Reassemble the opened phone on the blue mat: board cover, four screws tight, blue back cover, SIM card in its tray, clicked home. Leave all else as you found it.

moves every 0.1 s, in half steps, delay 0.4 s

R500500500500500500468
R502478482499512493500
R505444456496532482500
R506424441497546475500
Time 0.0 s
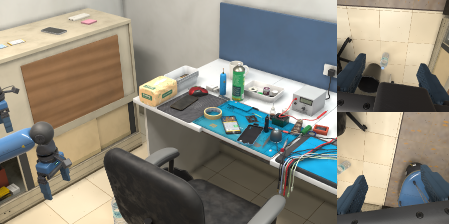C529 R395728529504600502461503408094e315689522 L315722629504600500439503579094e240688605

R505418436500548472500
R506418435502548470500
R508418436502548470500
R508420436505546470500
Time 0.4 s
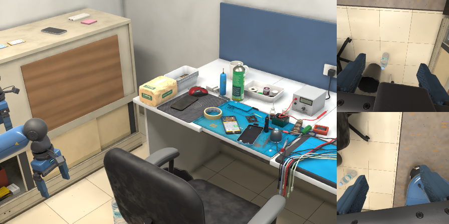C529 R396718521516599498443507418077e312690521 L315722629504600499439503579094e240688605

R508418436509544469500
R506418438510544468500
R506418438510542468500
R508416436514540466500
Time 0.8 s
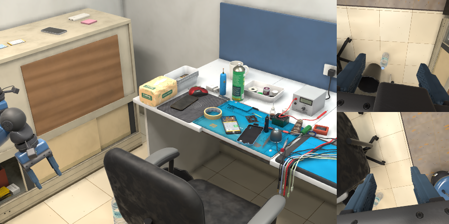C529 R397700507536593491421525443062e310690518 L315722629504600499439503579094e240688605

R508416436517540466500
R503440455512530475500
R502474482
R500494497500502497500
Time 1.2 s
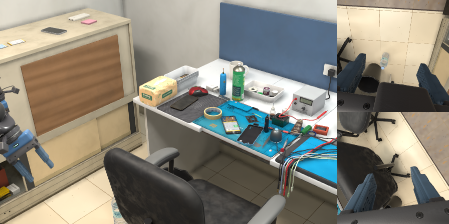C529 R399681493555582485417550474062e312690515 L315722629504600499439503579094e240688605

R500500500
hold
B501499501
B503497503
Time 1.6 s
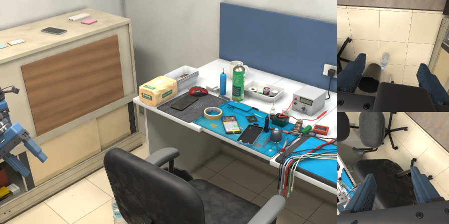C529 R399673487562577482421560488062e314689513 L315722629504600500439503579094e240688605

B507494505
B511491508
B514488510
B517486513
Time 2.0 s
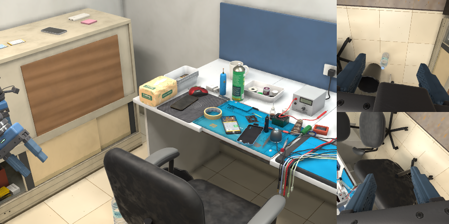C529 R400673487562576482421561487062e314689513 L315722629504600500438503579094e241688605

B520483515
B524481518
B526478520
B529476522
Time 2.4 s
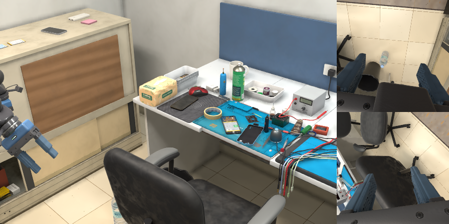C529 R409673493562576484422561485062e323689516 L320722632504600500436503577094e246688606

B531474524
B534473526
B536471527
B538470528
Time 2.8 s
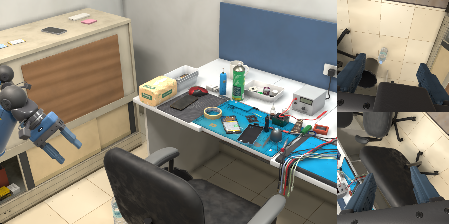C529 R427673505563576487423561480062e339689523 L329722639504600500431503573094e257688608

B539469529
B540468530
B541466531
B542466532
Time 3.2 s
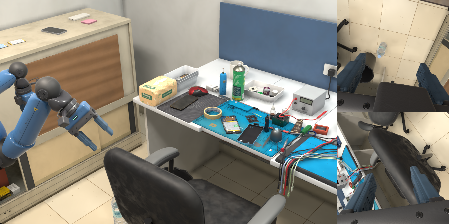C529 R449673524564576493425561474062e361689534 L341722648504600500426503567094e272688612

B542466532
B543466532
B542466532
B542466532
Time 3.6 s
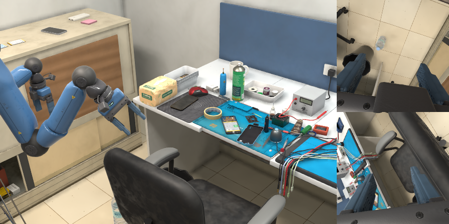C529 R474673547564577499428560467062e384689549 L354722661504600501420503559094e289688618

B541467531
B540468530
B538469529
B537470528
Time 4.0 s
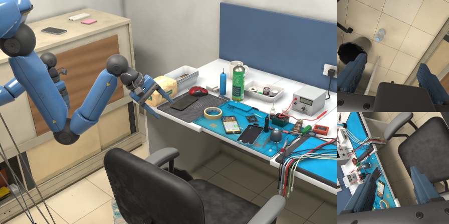C529 R496674574564577505431560460062e407689567 L366722675504600501414503551094e305688626

B535471526
B533473525
B530475523
B528477521
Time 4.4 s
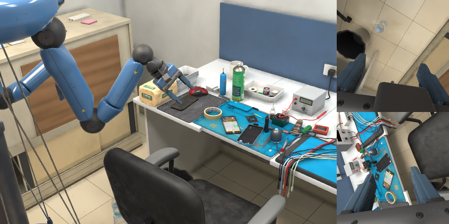C529 R515674600563577511435560454062e426689585 L375722689504600501410503543094e319688635

B525479519
B522482517
B519485515
B516487512
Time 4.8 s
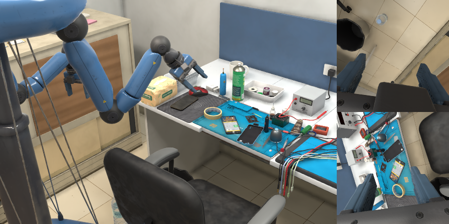C529 R528674622562577515438560449062e440689600 L382722701503600501407503537094e330688642

B513489509
B509492507
B506495505
hold
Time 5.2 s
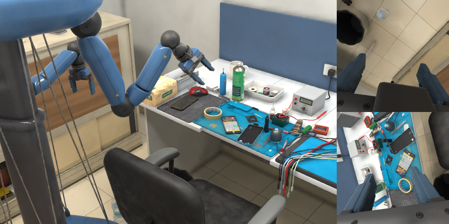C529 R535674637562577518441560446062e449689611 L386722709503600502405503532094e337688648

B505496500
B513491500
B522485500
B527481500
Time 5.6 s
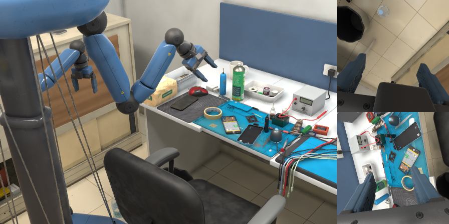C529 R537674641561577519442560446062e452689615 L387722711503600502405503531094e339688650

B527481500
B522485500
B512491500
hold
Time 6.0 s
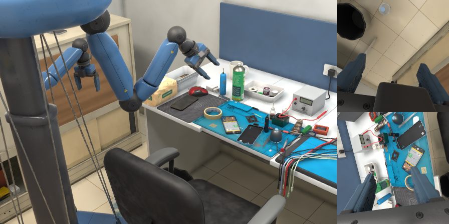C529 R543673647562576520442561446062e458689621 L394722717504600502405503531094e346688656

hold
hold
hold
hold
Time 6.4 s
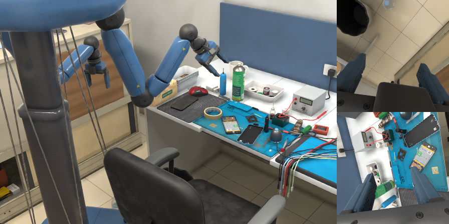C529 R551674654561577519442560445062e464689627 L401722724503600501405502531094e352688662

L504502504
hold
hold
hold
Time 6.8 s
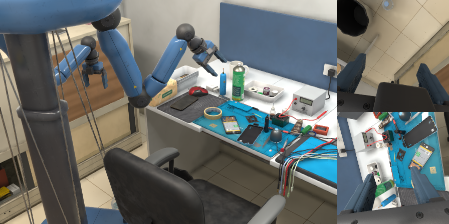C529 R549673653561576519442561446062e464689626 L399722723503600502405503531094e351688661

hold
R501502501 L501502501
R501510501e500508500 L501510501e500508500
R500520500e500520500 L500520500e500520500
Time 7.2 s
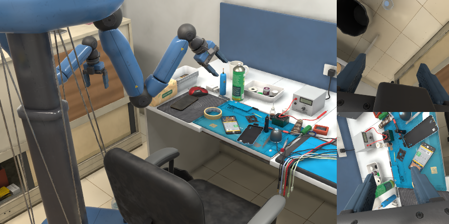C529 R549673653561576519442561446062e464689627 L400722723503600502405503531094e351688662

R499530499e501532501 L499528499e500532500
R499536499e501538501 L499536499e500538500
R500544500e496542499 L500546500e499542499
R501552501e492544497 L500552500e499542499
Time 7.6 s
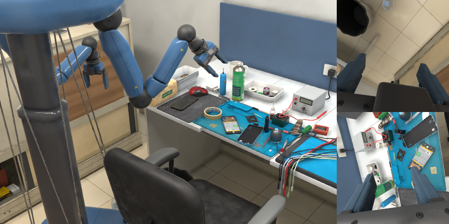C529 R549676653561577519442560446062e464691626 L400724723503600502405503531094e351690662

R500546500e496542499 L500546500e499542499
R500540500e500540500 L500540500e500540500
R500538500e500540500 L500538500e500540500
R499540499e500540500 L500540500e500540500
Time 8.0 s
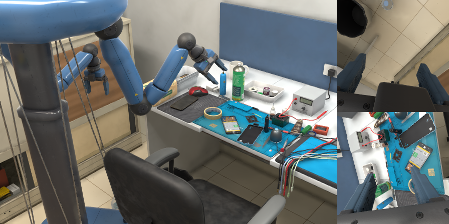C529 R549686653561576519442560446062e463701626 L400734723503600502405503531094e351699661

R499538499e500540500 L500538500e501540501
R500540500e500540500 L500538500e500540500
R500538500e501540501 L500538500e501540501
R500540500e501540501 L500540500e500540500
